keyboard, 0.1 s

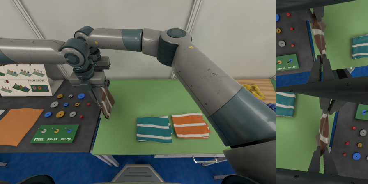R -205 421 441, 0 100 1, -100 0 -1, 10. L -203 421 318, 0 100 1, 100 0 0, 5. Base. Head 0 48. Camera 1466, 0 75 67, 100 0 0

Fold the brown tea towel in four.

R> d1 f1 w1 x4 L> d1 w1 x5 B -7 4 0.0
